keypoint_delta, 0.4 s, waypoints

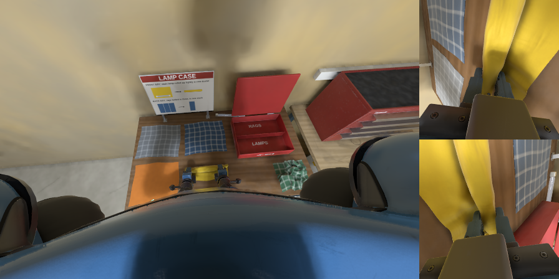R 67 890 246, -7 70 71, -7 -71 70, 24. L -131 890 226, -6 70 71, 7 71 -70, 24. Base. Head -6 63. Camera 920, 0 89 46, 100 0 0

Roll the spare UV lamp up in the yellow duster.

R500500501499495505501506494 L500499500501512490498491511 B500500500
